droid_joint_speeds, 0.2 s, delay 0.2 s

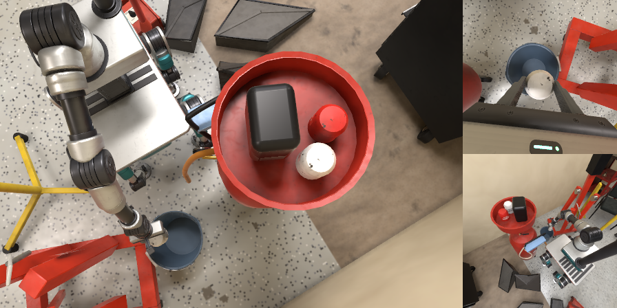R joints 19 105 -1 53 5 8 -12, 559 -187 479, 23 -8 -97, -21 -98 3, 74. Torso joints 250. Camera 624 166 1963, -14 7 -99, 51 86 -1

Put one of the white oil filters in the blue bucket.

[-0.01, 0.03, 0.00, -0.04, 0.00, 0.01, 0.01, 0.60, -0.091]
